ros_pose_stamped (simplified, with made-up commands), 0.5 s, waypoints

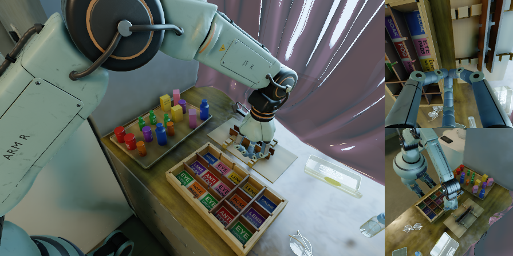R 520 -202 82, -4 3 -100, 69 -72 -5, 0, tips 0 -10 143, 7 3 142, -6 3 142. Base. Camera 102 -340 573, 55 48 -68, 64 -77 -3
pose: {position: {x: 0.5199, y: -0.2022, z: 0.0822}, orientation: {x: -0.927, y: -0.374, z: 0.011, w: 0.021}}
gripper: {position: 0.0004}
thumb: {thumb_x: 0.0000, thumb_y: -0.0103, thumb_z: 0.1434}
index: {index_x: 0.0068, index_y: 0.0029, index_z: 0.1421}
middle: {middle_x: -0.0064, middle_y: 0.0026, middle_z: 0.1423}
base: {forward: 0.0000, left: 0.0000, turn_left: 0.000}

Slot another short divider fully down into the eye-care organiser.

pose: {position: {x: 0.6064, y: -0.1636, z: 0.0767}, orientation: {x: -0.773, y: -0.635, z: 0.002, w: 0.002}}
gripper: {position: 0.0163}
thumb: {thumb_x: 0.0000, thumb_y: -0.0161, thumb_z: 0.1466}
index: {index_x: 0.0143, index_y: 0.0085, index_z: 0.1465}
middle: {middle_x: -0.0138, middle_y: 0.0083, middle_z: 0.1467}
base: {forward: -0.0002, left: 0.0000, turn_left: 0.000}
